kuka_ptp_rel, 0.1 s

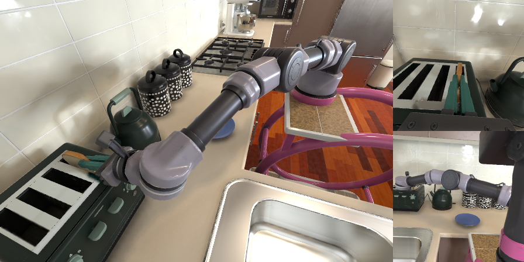R joints -60 76 11 31 -110 73 -99, 827 628 218, 96 0 -29, 0 -100 -2, 4. Camera 461 789 562, 28 -69 -67, -94 -35 -3

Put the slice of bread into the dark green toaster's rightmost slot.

PTP_REL {A1 -0.01, A2 0.08, A3 -0.05, A4 0.03, A5 0.00, A6 -0.04, A7 0.13}
GRIP(34.2)
